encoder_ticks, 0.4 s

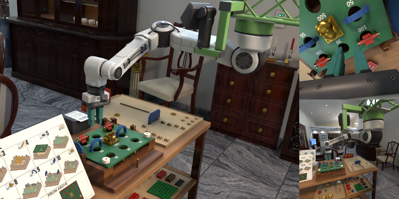R joints -1 98 -109 94 97 -70 112, 788 356 169, 1 0 -100, 33 94 0, 24. Torso joints 478. Base. Camera -2 1268 720, 48 -80 -35, -84 -54 8
2039,3165,804,3123,3146,1250,3322,24,478,0,0,2048

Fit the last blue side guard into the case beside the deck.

2188,3188,773,3265,3113,1296,3476,24,479,0,0,2048
